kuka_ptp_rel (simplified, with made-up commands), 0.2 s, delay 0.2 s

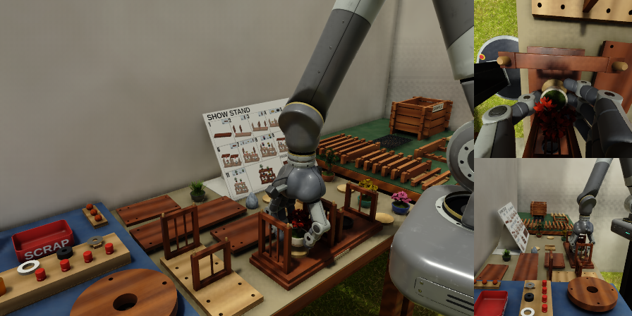R joints 18 18 20 141 -22 27 21, 394 4 74, 0 0 -100, 98 -22 0, 43, tips 0 -33 176, 30 27 177, 0 34 178, -30 29 178. Torso joints 714. Base. Camera 61 625 524, 60 -72 -35, -78 -63 -3

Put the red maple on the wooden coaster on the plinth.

PTP_REL {A1 -0.67, A2 0.83, A3 -0.65, A4 -0.04, A5 -0.48, A6 -0.88, A7 0.94}
GRIP(28.6)
SET_thumb({thumb_x 0.0, thumb_y -3.0, thumb_z 0.2})
SET_index({index_x 0.0, index_y 1.5, index_z 0.0})
SET_middle({middle_x 0.0, middle_y 1.9, middle_z 0.7})
SET_ring({ring_x 0.0, ring_y 1.3, ring_z -0.1})
